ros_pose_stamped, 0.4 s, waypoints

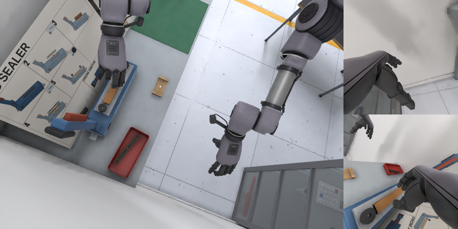R 372 -404 115, 21 -12 -97, 95 27 17, 36, tips 15 21 124, 23 72 125, 5 72 125, -11 40 66, -27 38 59. L 567 -18 -4, 0 0 -100, -100 0 0, 96, tips 15 12 123, 26 -105 124, 5 -106 125, -16 -106 122, -40 -102 103. Base. Camera 674 -308 774, -29 14 -95, -10 98 18
right_pose: {position: {x: 0.3716, y: -0.4036, z: 0.1153}, orientation: {x: 0.604, y: 0.788, z: 0.015, w: 0.119}}
right_gripper: {position: 0.0356}
right_thumb: {thumb_x: 0.0147, thumb_y: 0.0213, thumb_z: 0.1242}
right_index: {index_x: 0.0227, index_y: 0.0721, index_z: 0.1254}
right_middle: {middle_x: 0.0050, middle_y: 0.0717, middle_z: 0.1250}
right_ring: {ring_x: -0.0113, ring_y: 0.0399, ring_z: 0.0658}
right_little: {little_x: -0.0271, little_y: 0.0377, little_z: 0.0595}
left_pose: {position: {x: 0.5673, y: -0.0184, z: -0.0037}, orientation: {x: -0.707, y: 0.707, z: 0.000, w: 0.000}}
left_gripper: {position: 0.0960}
left_thumb: {thumb_x: 0.0150, thumb_y: 0.0120, thumb_z: 0.1231}
left_index: {index_x: 0.0259, index_y: -0.1054, index_z: 0.1244}
left_middle: {middle_x: 0.0050, middle_y: -0.1062, middle_z: 0.1253}
left_ring: {ring_x: -0.0161, ring_y: -0.1063, ring_z: 0.1217}
left_little: {little_x: -0.0397, little_y: -0.1020, little_z: 0.1032}
base: {forward: 0.0000, left: 0.0000, turn_left: 0.000}

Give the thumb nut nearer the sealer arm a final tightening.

right_pose: {position: {x: 0.4134, y: -0.4195, z: 0.1153}, orientation: {x: 0.336, y: 0.937, z: -0.015, w: 0.092}}
right_gripper: {position: 0.0358}
right_thumb: {thumb_x: 0.0148, thumb_y: 0.0214, thumb_z: 0.1242}
right_index: {index_x: 0.0227, index_y: 0.0712, index_z: 0.1251}
right_middle: {middle_x: 0.0050, middle_y: 0.0716, middle_z: 0.1251}
right_ring: {ring_x: -0.0115, ring_y: 0.0404, ring_z: 0.0656}
right_little: {little_x: -0.0266, little_y: 0.0378, little_z: 0.0586}
left_pose: {position: {x: 0.5677, y: -0.0185, z: -0.0029}, orientation: {x: -0.707, y: 0.707, z: 0.000, w: 0.000}}
base: {forward: -0.0001, left: 0.0001, turn_left: 0.000}
